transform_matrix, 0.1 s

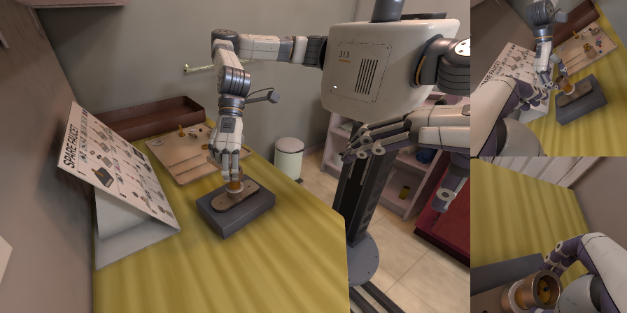R 574 10 986, 4 -3 -100, 65 76 0, 40, tips 15 19 124, 24 74 125, 6 74 125, -10 43 56, -22 42 51. L 478 309 1119, 8 -30 -95, -24 92 -31, 96, tips 15 12 123, 21 -106 124, 4 -106 125, -13 -107 122, -28 -104 102. Base. Camera 781 407 1314, -40 -74 -54, -86 51 -6
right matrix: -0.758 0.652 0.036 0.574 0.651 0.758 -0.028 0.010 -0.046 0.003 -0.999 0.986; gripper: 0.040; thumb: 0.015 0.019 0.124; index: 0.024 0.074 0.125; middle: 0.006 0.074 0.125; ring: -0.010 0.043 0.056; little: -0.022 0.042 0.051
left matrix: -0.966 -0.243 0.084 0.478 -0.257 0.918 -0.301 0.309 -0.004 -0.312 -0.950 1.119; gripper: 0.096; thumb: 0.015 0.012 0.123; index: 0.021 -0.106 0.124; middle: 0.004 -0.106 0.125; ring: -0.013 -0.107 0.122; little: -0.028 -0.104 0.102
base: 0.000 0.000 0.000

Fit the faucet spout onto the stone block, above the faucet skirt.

right matrix: -0.758 0.652 0.027 0.574 0.651 0.758 -0.036 0.010 -0.044 -0.009 -0.999 0.959; gripper: 0.025; thumb: 0.018 0.052 0.114; index: 0.022 0.057 0.121; middle: 0.006 0.059 0.120; ring: -0.010 0.043 0.055
left matrix: -0.966 -0.244 0.082 0.480 -0.257 0.918 -0.301 0.310 -0.002 -0.312 -0.950 1.117
